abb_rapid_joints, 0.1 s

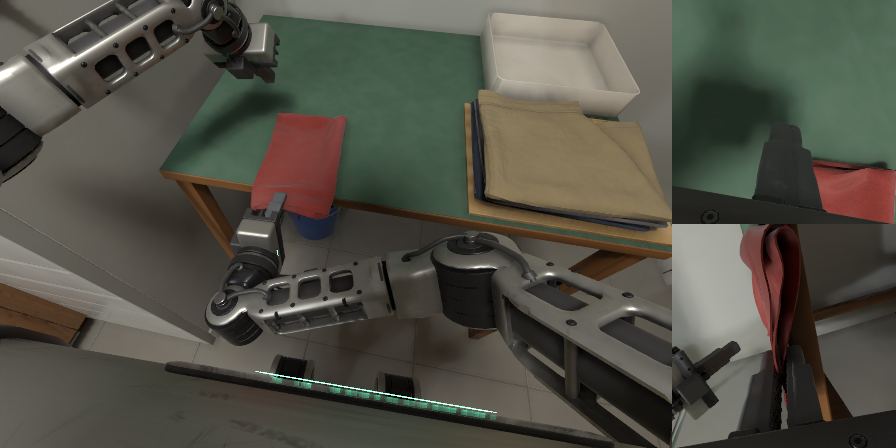R joints 46 -16 -111 76 -26 -102 -163, 395 152 790, 98 1 -18, -18 1 -98, 6. L joints 65 39 -61 77 -123 65 -147, 638 225 866, 54 -14 -83, -6 -99 14, 0. Torso joints 355. Base. Head 9 58. Camera 108 10 1213, 52 8 -85, 15 -99 0
T_ROB_R: MoveAbsJ [46.5,-16.3,-111.3,75.8,-26.1,-101.5,-162.6], vmax, fine, tool0;
T_ROB_R: g_MoveTo 6.2;
T_ROB_L: MoveAbsJ [64.6,38.6,-61.4,77.5,-122.5,64.7,-146.6], vmax, fine, tool0;
T_ROB_L: g_MoveTo 0.0;
Set_torso [354.7];
Set_base [0.0,0.0,0.0];
Set_head [8.6,58.3];

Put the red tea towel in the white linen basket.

T_ROB_R: MoveAbsJ [46.2,-16.4,-111.5,75.6,-26.2,-101.5,-162.4], vmax, fine, tool0;
T_ROB_R: g_MoveTo 3.2;
T_ROB_L: g_MoveTo 3.3;
Set_base [0.1,-0.1,0.0];
